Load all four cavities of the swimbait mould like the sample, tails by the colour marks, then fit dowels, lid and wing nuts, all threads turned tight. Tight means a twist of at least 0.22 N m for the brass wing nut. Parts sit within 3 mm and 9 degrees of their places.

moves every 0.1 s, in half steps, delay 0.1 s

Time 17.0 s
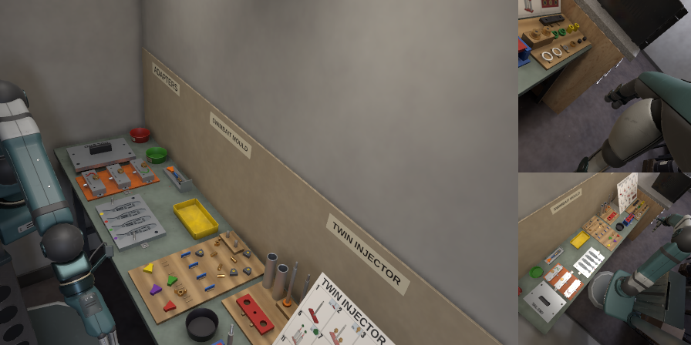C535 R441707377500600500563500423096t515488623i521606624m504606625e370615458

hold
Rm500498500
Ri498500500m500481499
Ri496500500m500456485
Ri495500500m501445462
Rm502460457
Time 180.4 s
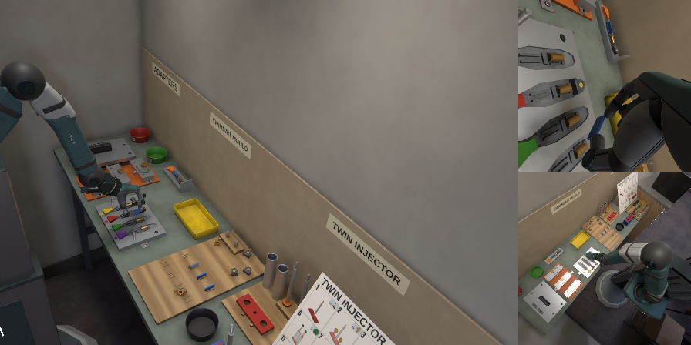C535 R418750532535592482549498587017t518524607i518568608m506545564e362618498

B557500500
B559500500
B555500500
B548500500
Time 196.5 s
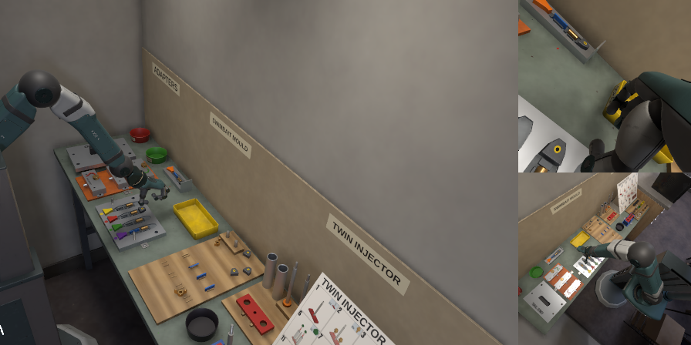C535 R431753548501600499582500558026t517519606i516575608m506543574e369626503

B452500499
B445500499
B440500499
B435500499
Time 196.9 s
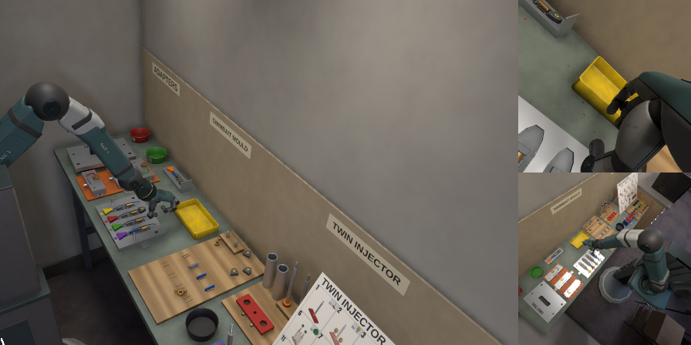C535 R445753528500600499582500557026t517519606i516575608m506543574e384626482

B432500498
B429500498
B428500498
B428500499
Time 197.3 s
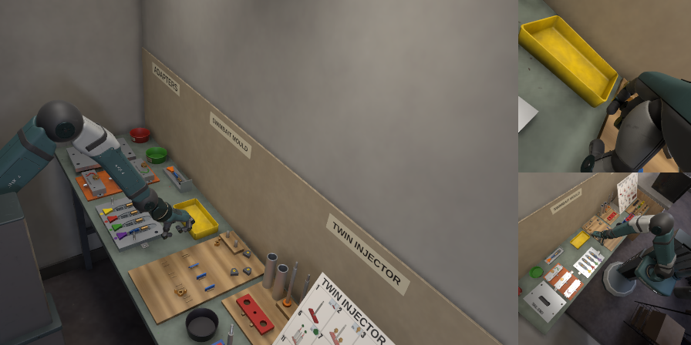C535 R463753503500600499582500557026t517519606i516575608m506543574e402626457

B431500499
B434500499
B438500499
B444500499
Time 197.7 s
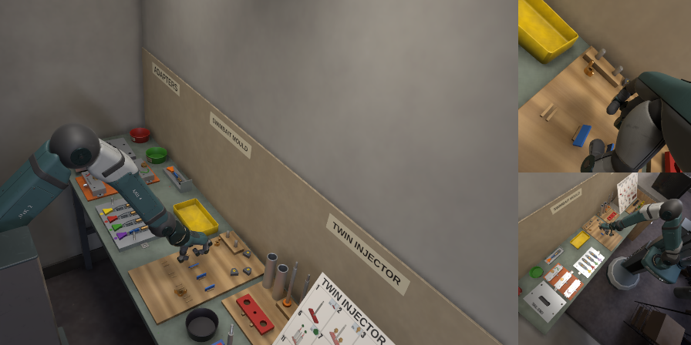C535 R477753482500600499582500557026t517519606i516575608m506543574e414626439

B451500499
R498500502 B458500499
B467500499
B476500499
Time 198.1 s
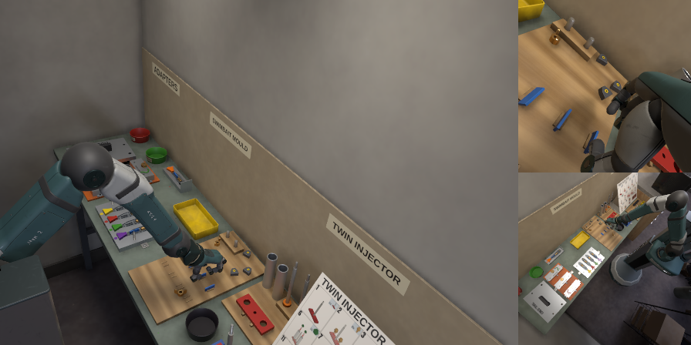C535 R490753464500600500583500556026t517519606i516575608m506543574e429626419

B485500500
hold
hold
hold
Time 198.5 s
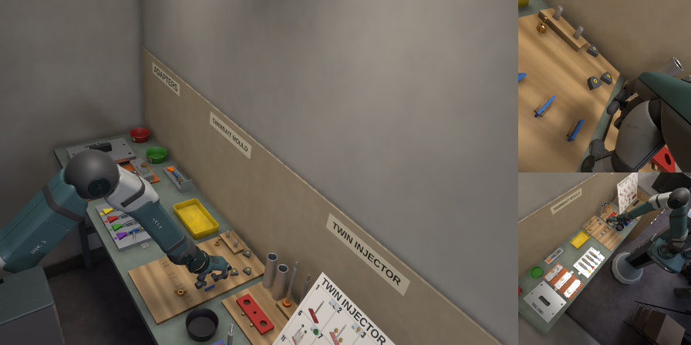C535 R492753461500600500583500556026t517519606i516575608m506543574e431626416

hold
hold
hold
R498504502
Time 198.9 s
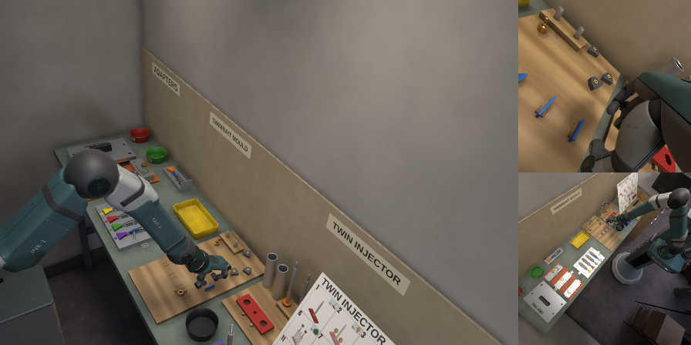C535 R492753461500600499583500556026t517519606i516575608m506543574e431626416

R495522507500498500500
R491542514500496500500
R491548514500496500500
R496540509
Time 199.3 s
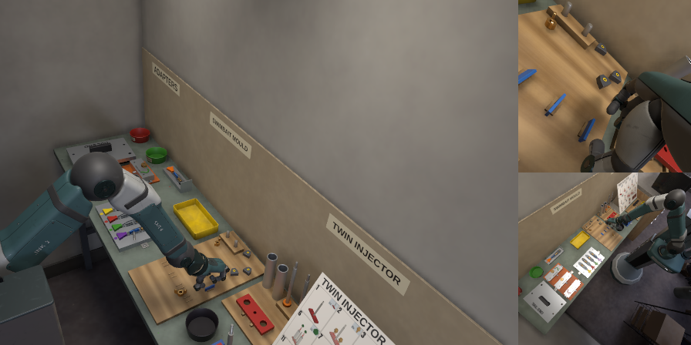C535 R491760464500600499581500558026t517519606i516575608m506543574e433631419

R498524502
hold
hold
Rt500504500i500495499
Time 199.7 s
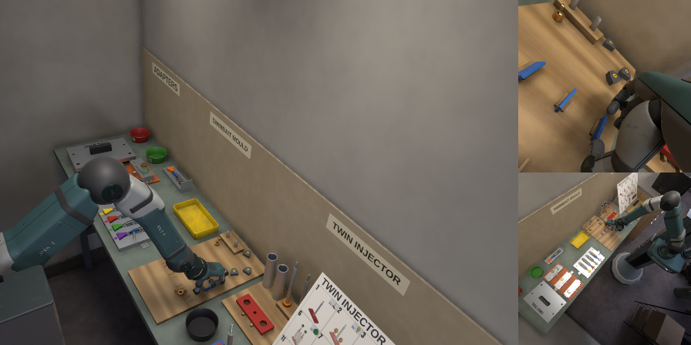C535 R491763464500600499581500558026t517519606i516575608m506543574e435633420

hold
Ri501495500
Rt500502500i500495500
Ri500495500
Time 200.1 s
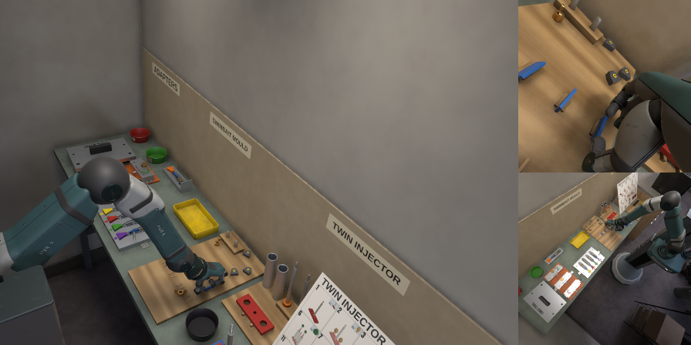C535 R491763464500600499581500558019t516522606i517570608m506543574e435633420

Rt501503500i501495500
Rt501500500i500499500
Rt500503499i500498499m500500498
Rm500500497
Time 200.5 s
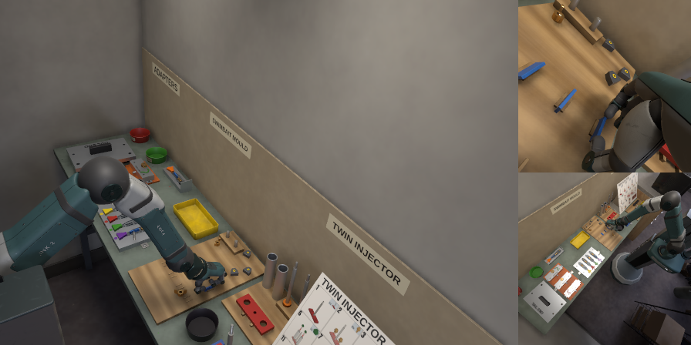C535 R491763464501600499581500558017t517523607i517567608m506543574e435633420

Rt500504499i501496499m500500497
Rm500500497
Rm500500497
Rm500500497
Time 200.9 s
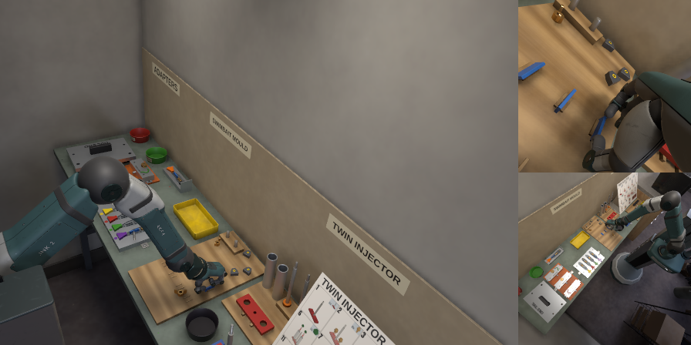C535 R491763464501600500581500558017t517524607i517568608m507543570e435633420

hold
R500498500m500500497
R500492500
R500484500
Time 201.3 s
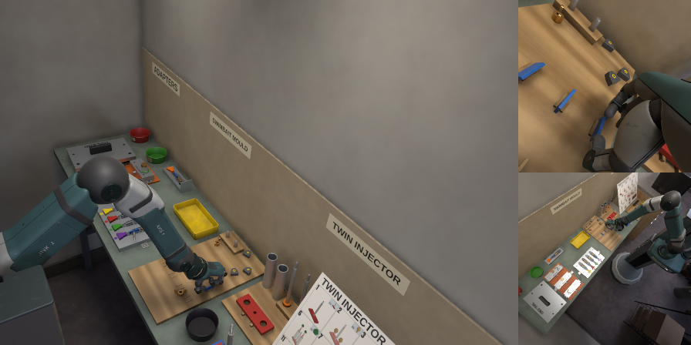C535 R491763464500600499581500558016t517524607i518568608m507543567e435633420

R495478497m500501498
R478468482
R456460465500502500500
R431458445
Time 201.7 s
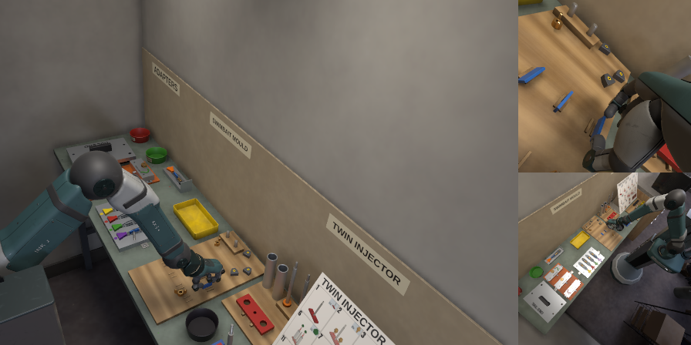C535 R488757462501600499581500558017t517524607i518568608m507544564e432629418

R416460434502504502500
R424468441
R441476455500502502500
R468488476
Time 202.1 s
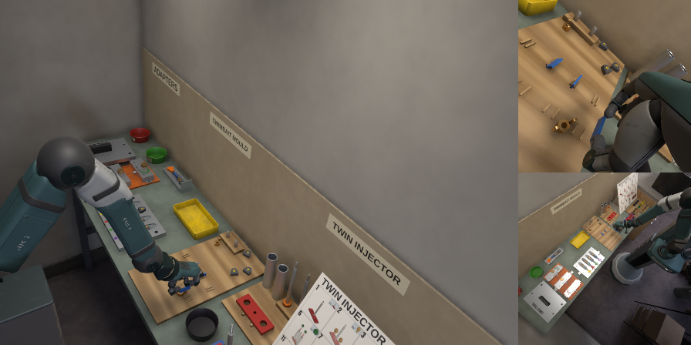C535 R472750449501600501583499556017t517524607i518568608m507544564e422617411

R490496490
R500500498
hold
hold
B506500500
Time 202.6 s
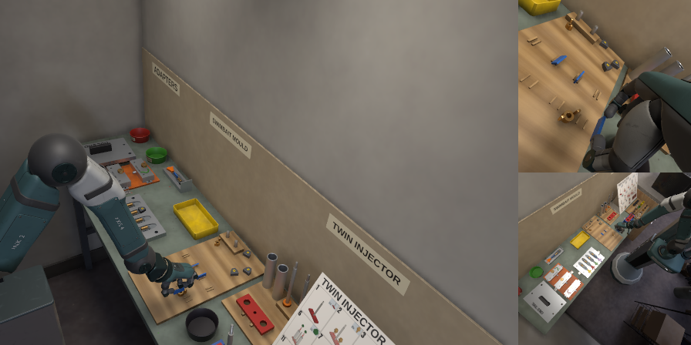C535 R469748447500600501583500556017t517524607i518568608m507544564e419615409

B515500500
B526500500
B537500500
B546500499
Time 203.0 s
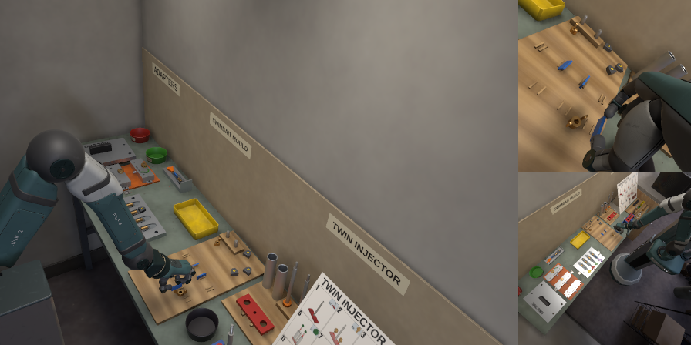C535 R466748452500600501583500556017t517524607i518568608m507544564e416615413

B554500499
B560500499
B565500499
B568500499
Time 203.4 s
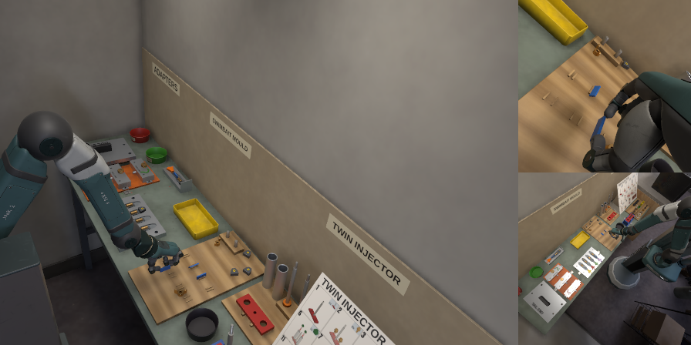C535 R454748470500600501583500556017t517524607i518568608m507544564e404615431

B569500499
B569500499
B566500499
B562500500
